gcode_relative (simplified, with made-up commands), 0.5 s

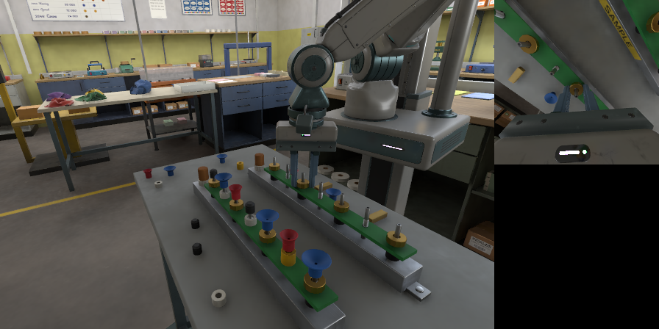R 482 91 68, -1 -1 -100, 66 -75 0, 24. Base. Camera 887 412 326, -58 -72 -40, -77 64 -4

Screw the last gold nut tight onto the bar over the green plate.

G91 G1 X-0.5 Y-1.1 Z0.1 A0.3 B-0.3 C-3.5 S14.7
